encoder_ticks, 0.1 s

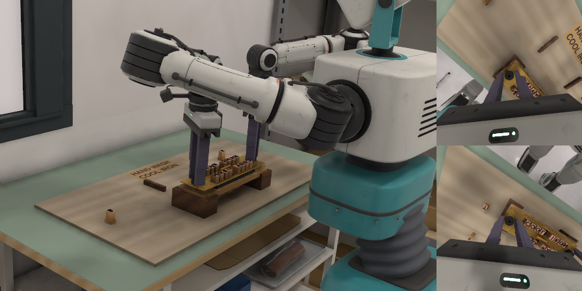R joints 97 28 -98 104 96 -84 -132, 426 -85 91, 0 0 -100, -45 89 0, 32. L joints 109 38 -110 113 100 -77 133, 407 148 92, 0 0 -100, 88 -48 0, 32. Torso joints 358. Base. Camera -451 1110 615, 61 -73 -32, -75 -66 8
3157,2367,938,3231,3135,1088,552,32,3283,2482,792,3338,3185,1175,3560,32,358,0,0,2048

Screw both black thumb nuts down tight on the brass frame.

3157,2369,938,3234,3134,1090,548,13,3282,2482,792,3339,3183,1177,3565,14,358,0,0,2048
